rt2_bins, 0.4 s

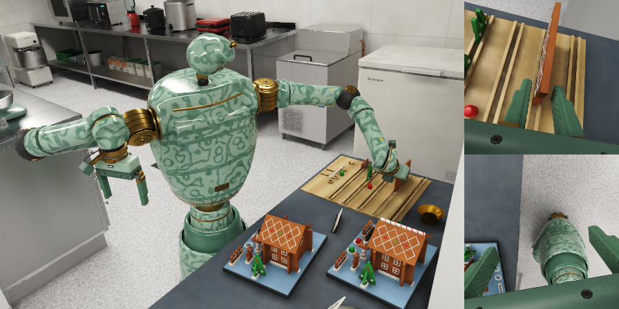R 361 -361 322, 0 0 -100, -76 -65 0, 110. L 424 601 73, -25 67 -70, 94 35 0, 26. Base. Camera 1267 -449 871, -81 37 -47, 45 89 -9

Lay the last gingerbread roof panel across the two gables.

0 128 128 128 128 128 128 0 128 128 127 128 128 128 207 128 128 128
